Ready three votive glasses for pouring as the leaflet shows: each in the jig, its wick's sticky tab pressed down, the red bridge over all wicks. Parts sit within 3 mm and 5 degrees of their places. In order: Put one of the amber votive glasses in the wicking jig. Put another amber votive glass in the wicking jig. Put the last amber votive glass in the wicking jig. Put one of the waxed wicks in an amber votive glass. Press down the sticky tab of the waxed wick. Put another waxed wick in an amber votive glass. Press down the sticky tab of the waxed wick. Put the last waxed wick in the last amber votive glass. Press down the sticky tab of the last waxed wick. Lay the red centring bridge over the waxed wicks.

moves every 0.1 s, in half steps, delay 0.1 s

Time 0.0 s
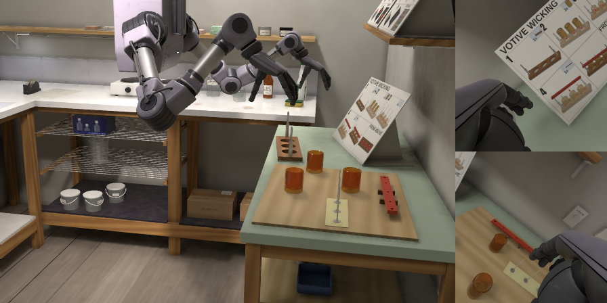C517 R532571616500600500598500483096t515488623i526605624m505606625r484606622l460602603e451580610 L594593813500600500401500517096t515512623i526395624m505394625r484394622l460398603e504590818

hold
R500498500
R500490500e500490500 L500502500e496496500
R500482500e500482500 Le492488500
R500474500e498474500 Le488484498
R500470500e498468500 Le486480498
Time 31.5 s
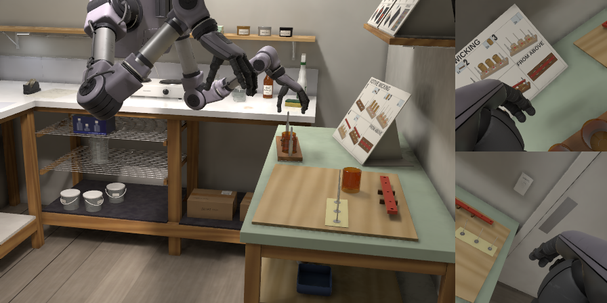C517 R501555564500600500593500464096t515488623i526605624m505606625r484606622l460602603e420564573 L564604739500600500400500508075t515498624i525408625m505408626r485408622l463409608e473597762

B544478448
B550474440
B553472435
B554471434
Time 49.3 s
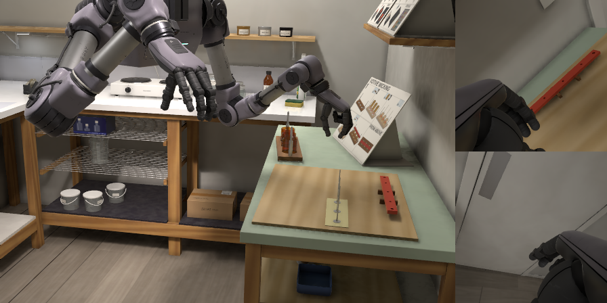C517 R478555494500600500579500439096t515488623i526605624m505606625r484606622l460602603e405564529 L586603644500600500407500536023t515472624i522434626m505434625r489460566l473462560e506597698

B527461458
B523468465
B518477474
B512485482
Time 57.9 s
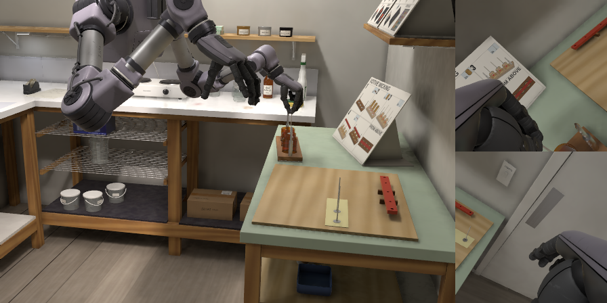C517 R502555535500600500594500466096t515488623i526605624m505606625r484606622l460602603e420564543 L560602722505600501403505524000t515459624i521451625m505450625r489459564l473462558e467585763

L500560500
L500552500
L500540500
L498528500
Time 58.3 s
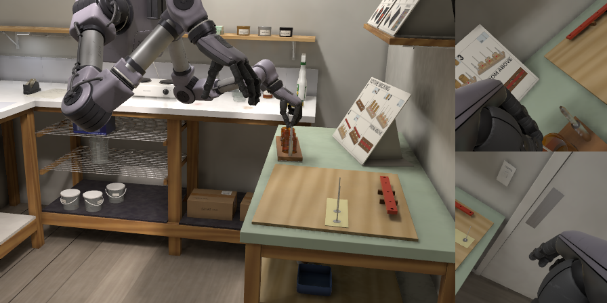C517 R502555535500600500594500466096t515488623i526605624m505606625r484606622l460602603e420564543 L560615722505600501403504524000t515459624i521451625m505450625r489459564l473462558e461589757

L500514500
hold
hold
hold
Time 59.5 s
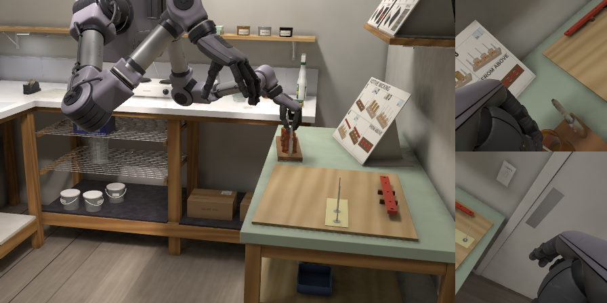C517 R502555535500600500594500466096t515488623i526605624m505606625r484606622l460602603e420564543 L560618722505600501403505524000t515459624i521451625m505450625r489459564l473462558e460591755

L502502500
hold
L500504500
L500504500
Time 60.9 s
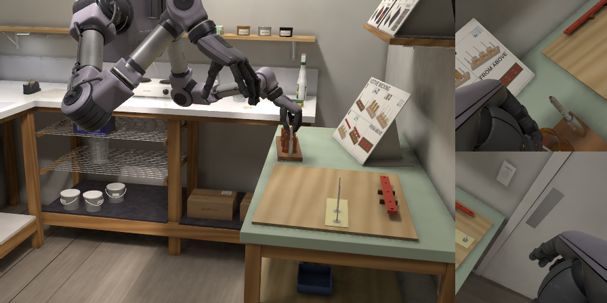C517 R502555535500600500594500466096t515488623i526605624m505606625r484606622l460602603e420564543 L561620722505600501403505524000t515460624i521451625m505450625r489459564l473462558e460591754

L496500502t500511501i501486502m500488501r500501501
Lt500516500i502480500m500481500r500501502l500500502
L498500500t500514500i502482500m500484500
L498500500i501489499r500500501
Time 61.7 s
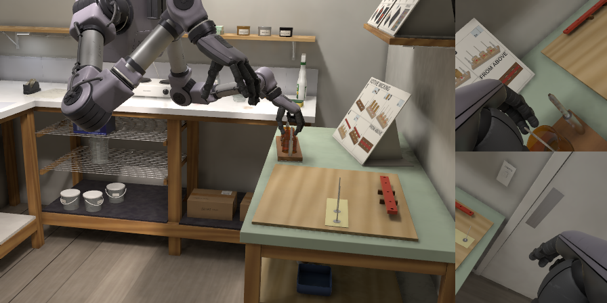C517 R502555535500600500594500466096t515488623i526605624m505606625r484606622l460602603e420564543 L559620722505600501403505524032t515476624i523429625m505430625r489460566l473462560e459591755

hold
L500498500
L500490500
L502482500
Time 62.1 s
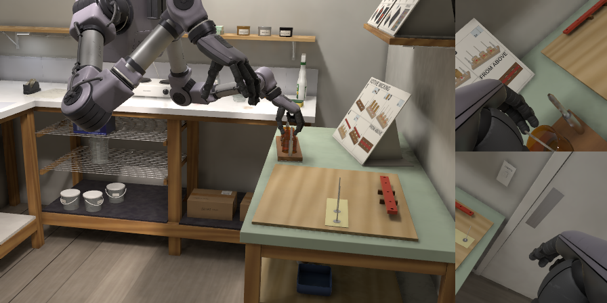C517 R502555535500600500594500466096t515488623i526605624m505606625r484606622l460602603e420564543 L559620722505600501403505524032t515476624i523429625m505430625r489460566l473462560e459591755

L502476500
L502472500
L500474502
L498478502500500502500
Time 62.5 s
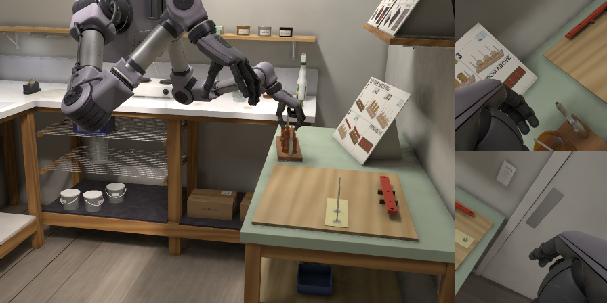C517 R502555535500600500594500466096t515488623i526605624m505606625r484606622l460602603e420564543 L560615722505600501403505524032t515476624i523429625m505430625r489460566l473462560e460590757

L490488508498500504500
L484496514498500506500
L480500516498500506500
L482502512500500506500
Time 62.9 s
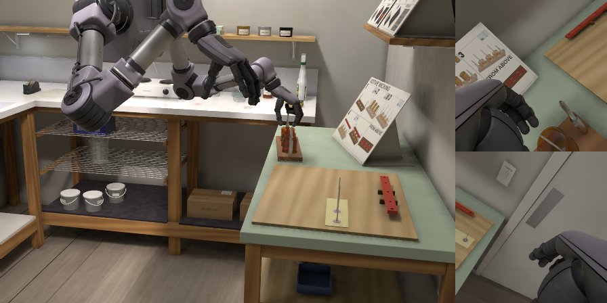C517 R502555536500600500594500466096t515488623i526605624m505606625r484606622l460602603e420564543 L557612724502600500403502523032t515476624i523429625m505430625r489460566l473462560e461586763

L490502506
hold
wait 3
L500502502
L500504502
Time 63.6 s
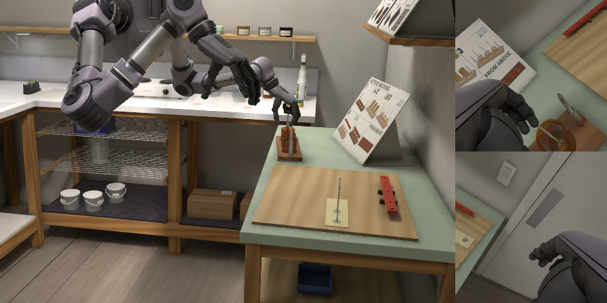C517 R502555535500600500594500466096t515488623i526605624m505606625r484606622l460602603e420564543 L555613726500600500403500524032t515476624i523429625m505430625r489460566l473462560e460584767

hold
L500504500
L500504500
L500504500
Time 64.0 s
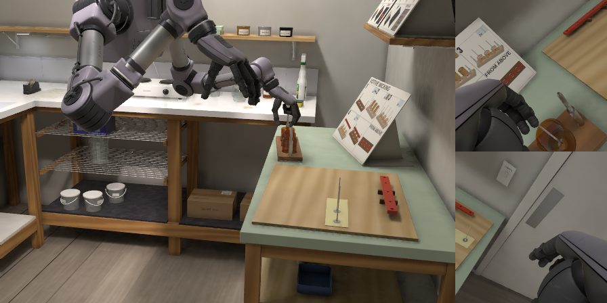C517 R502555535500600500594500466096t515488623i526605624m505606625r484606622l460602603e420564543 L555613726500600500403500524032t515476624i523429625m505430625r489460566l473462560e460584767

L500504500
L500506500
hold
L498506500
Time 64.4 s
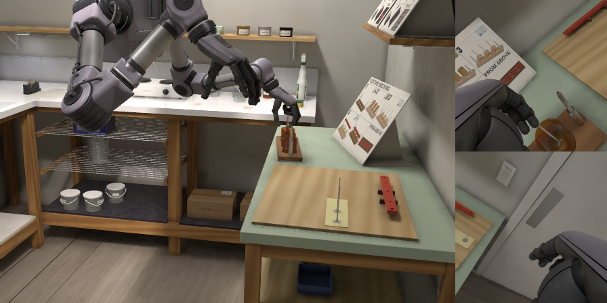C517 R502555535500600500594500466096t515488623i526605624m505606625r484606622l460602603e420564543 L555614726500600500403500524032t515476624i523430625m505430625r489460566l473462560e460584767

Li500499501
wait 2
Li500498501
L498504502
Li500497501
L498502500
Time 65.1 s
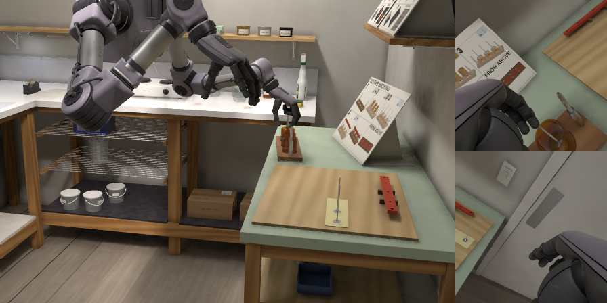C517 R502555535500600500594500466096t515488623i526605624m505606625r484606622l460602603e420564543 L555614726501600500403501524031t515477624i522431626m505430625r489460566l473462560e460584767

L498502500
L498500500
L498496500
L500488500i500500499
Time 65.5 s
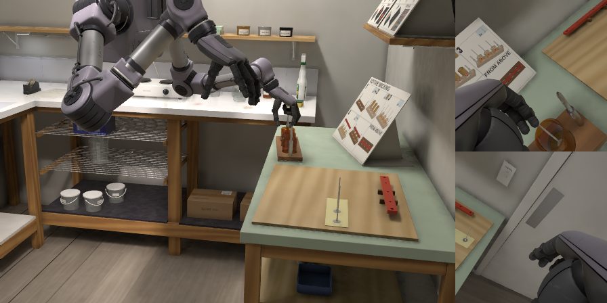C517 R502555535500600500594500466096t515488623i526605624m505606625r484606622l460602603e420564543 L555614726500600500403500524033t515477624i523429626m505430625r489460566l473462560e460584767

L502478500i500501499
L502470498t500499500i500505499m500501500
L506462484498494500500t500496500m500504500
L514460466500488500500t500499500i500501500m500501500r500500499l500500499
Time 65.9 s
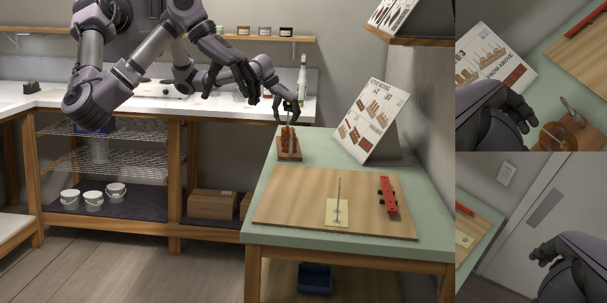C517 R502555535500600500594500466096t515488623i526605624m505606625r484606622l460602603e420564543 L555609726500600500403500524032t515476624i523430625m505430625r489460566l473462560e462582769

L519474448500482500500i500500501r500499500l500500499
L521490436500480502500t500498500i500501500m500502500l500500499
L517500444502484502500t500499500i500501500m500501500
L512500462502488502500i500502499l500500501
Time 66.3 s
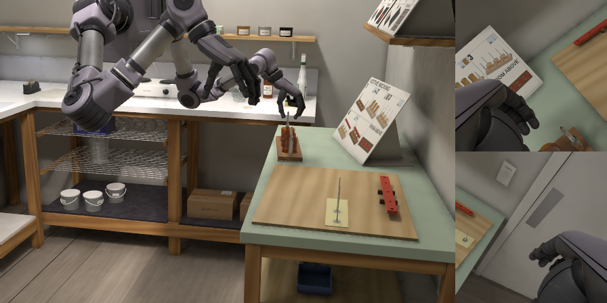C517 R502555535500600500594500466096t515488623i526605624m505606625r484606622l460602603e420564543 L559604716500600499401500512028t515475624i522432626m505431625r489460566l473462559e467594745

L506502484t500499500i500501500r500501500
L502502496r500501499l500499500
L500500500m500501500r500501500l500500501
Ll500500499
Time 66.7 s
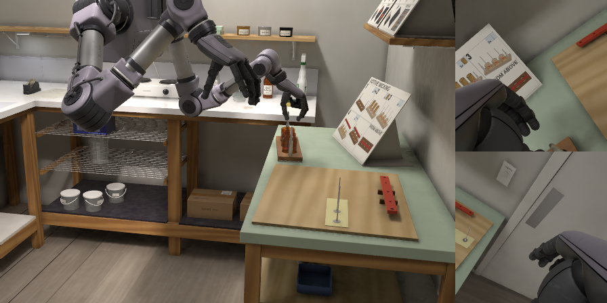C517 R502555535500600500594500466096t515488623i526605624m505606625r484606622l460602603e420564543 L560604711499600500400499506025t515473624i522434625m505432625r489460566l473462560e469597732

Ll500501500 B501499499
Lt500499500i500501500 B505495493
Lr500499499 B513487481
Lm500501500r500499500 B521477468
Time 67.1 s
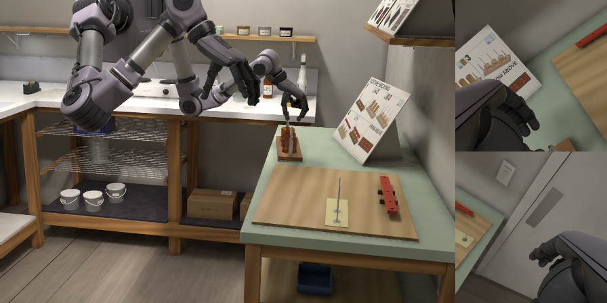C517 R501555534500600500594500466096t515488623i526605624m505606625r484606622l460602603e420564542 L561604709499600500400499507024t515473624i522434625m505433625r489460566l473463559e470597730

B529468456
Li500499500r500500501 B535461447
B539457440
B541454436
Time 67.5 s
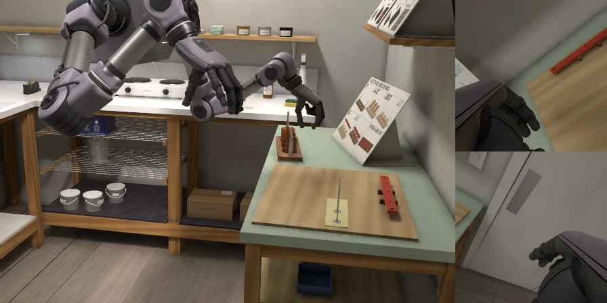C517 R490555509500600500589500454096t515488623i526605624m505606625r484606622l460602603e410564527 L571604675499600500402499519023t515472624i522435625m505434625r489460566l473463559e484597707

B541453435
B539454437
B536458442
B531466452
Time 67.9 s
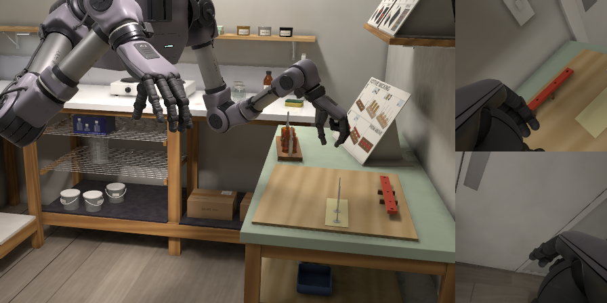C517 R467555473500600500578500438096t515488623i526605624m505606625r484606622l460602603e392564506 L579604619499600500408499538023t515472624i522434625m505434625r489460566l473463559e499597668

B525474462
B517482474
B508491487
hold
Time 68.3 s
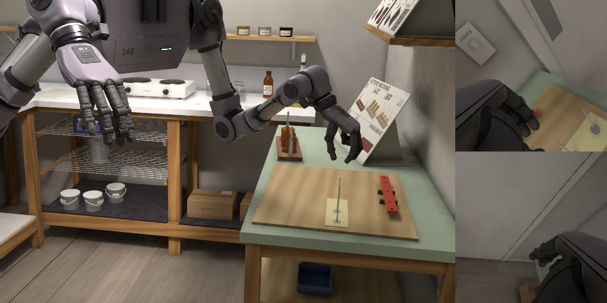C517 R449554453500600500570500429096t515488623i526605624m505606625r484606622l460602603e379564495 L578604585499600500413499549023t515472624i522434625m505434625r489460566l473463559e505597644

hold
hold
hold
hold
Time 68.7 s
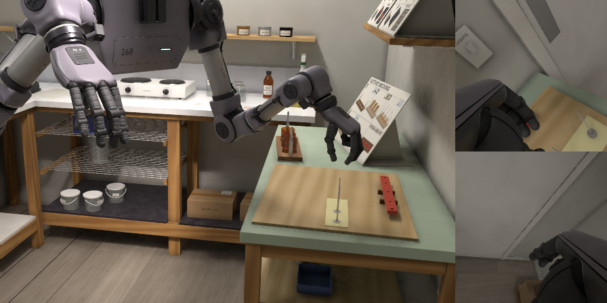C517 R448555453500600500570500428096t515488623i526605624m505606625r484606622l460602603e378564495 L578604585499600500413499549023t515472624i522434625m505434625r489460566l473463559e505597643

hold
L498514498
L498530496
L496540496500500498500
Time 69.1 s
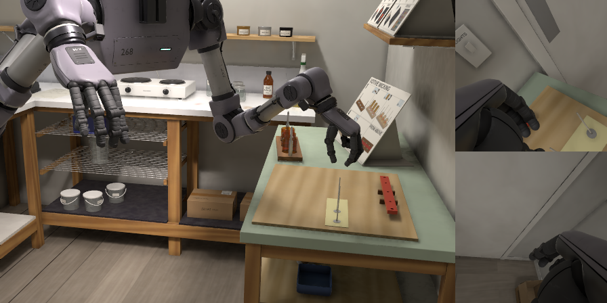C517 R448555453500600500570500428096t515488623i526605624m505606625r484606622l460602603e378564495 L578606584499600500413499549023t515472624i522434625m505434625r489460566l473463559e504597643

L496542498
L498542500
L500538500
L500534500
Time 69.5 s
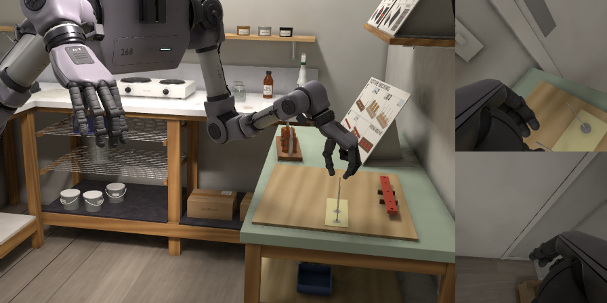C517 R448555453500600500570500428096t515488623i526605624m505606625r484606622l460602603e378564495 L577615584500600500413500550023t515472624i522434625m505434625r489460566l473463559e499598643

L500530500
L500518500
hold
hold
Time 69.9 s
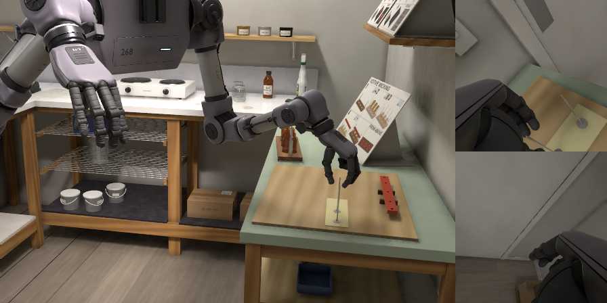C517 R448555453500600500570500428096t515488623i526605624m505606625r484606622l460602603e378564495 L577620583500600500413500550023t515472624i522434625m505434625r489460566l473463559e497598644

Lt500499500i500502500m500501500
Lt500495500i500505500m500504500
hold
Lt500496500i500505500m500504500
Lt500496500i500505500m500504500
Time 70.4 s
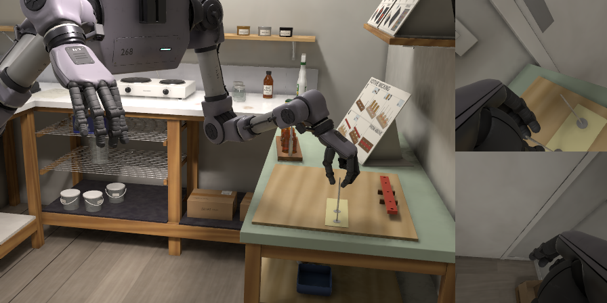C517 R448555453500600500570500428096t515488623i526605624m505606625r484606622l460602603e378564495 L577620583500600500413500549015t515468624i522438625m505438625r489460566l473463559e497599644

Lt500496500i500505500m500504500
Lt500496500i499505500m500504500
Lt500496500i499506500m500505500
Lt500496500i499506500m500505500
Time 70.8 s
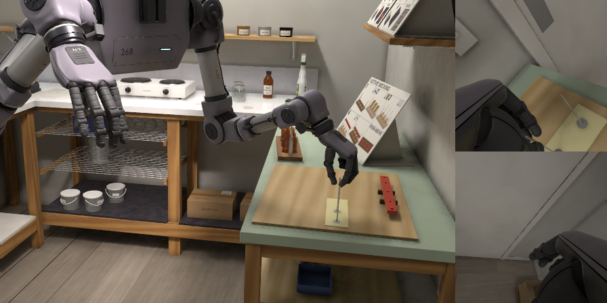C517 R448555453500600500570500428096t515488623i526605624m505606625r484606622l460602603e378564495 L577620583500600500413500550006t515464624i521444626m505442625r489460566l473463559e497599644

Lt500496500m500505500
Lt500495500m500505500
Lt500499500i500502500m500501500
Lt500498499i500502499m500500499r500500499
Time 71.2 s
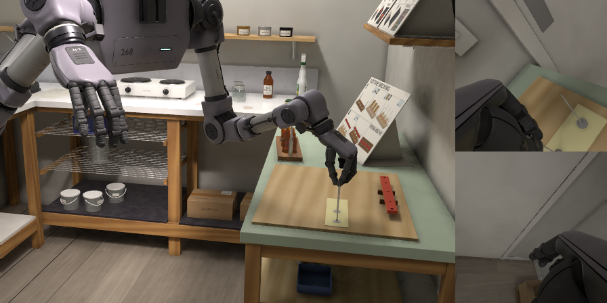C517 R448555453500600500570500428096t515488623i526605624m505606625r484606622l460602603e378564495 L577620584500600500413500550000t515459625i521449626m505448625r489460566l473463559e497599644

Li500504499m500500499l500499499
Li500501500m500501500r500500498
hold
hold
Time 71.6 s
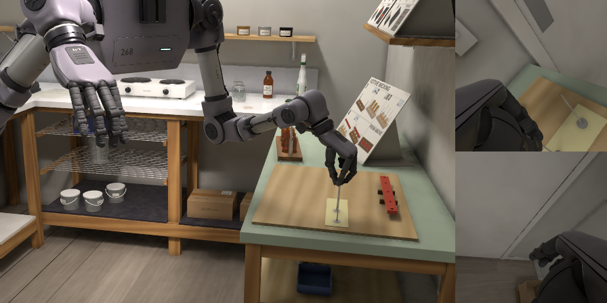C517 R448555453500600500570500428096t515488623i526605624m505606625r484606622l460602603e378564495 L577620584500600500413500549000t515459624i521450625m505448625r489460565l473462558e497599644

L500500502
hold
L500500502
hold
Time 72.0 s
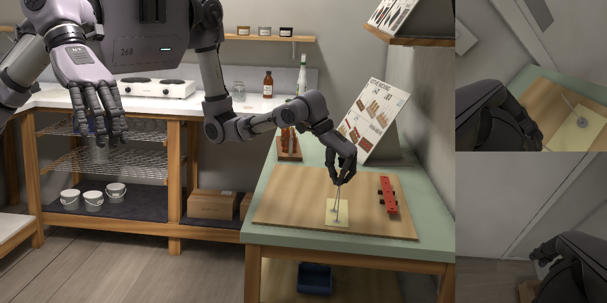C517 R448555453500600500570500428096t515488623i526605624m505606625r484606622l460602603e378564495 L577620584500600500413500550000t515459624i521450625m505448625r489460564l473462558e497598645

hold
L500486500i500502499
L500468500i500500499
L500448500i500502499
L500430500i500501500
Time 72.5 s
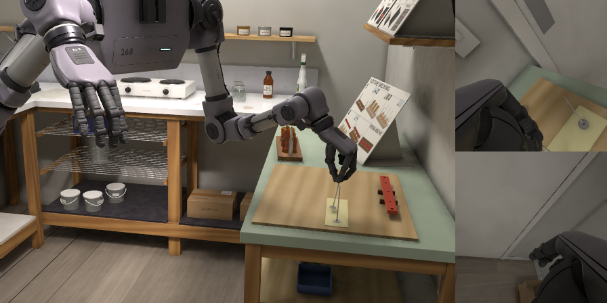C517 R448555453500600500570500428096t515488623i526605624m505606625r484606622l460602603e378564495 L577617584500600500413500549000t515459624i521451625m505449625r489460564l473462558e498598644

L502414500500506500500i500499500
L502406500500510500500
L500414502500516502500
L500430500500522502500
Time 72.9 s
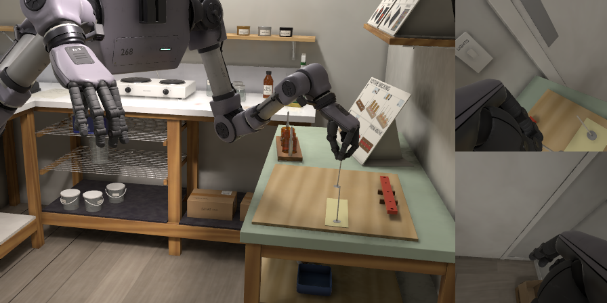C517 R448555453500600500570500428096t515488623i526605624m505606625r484606622l460602603e378564495 L577599584501600500415501553000t515459624i520452625m505449625r489460564l473462558e507596643

L500452500500518500500
L500472500500512500500
L498488500500508502500
L500496500
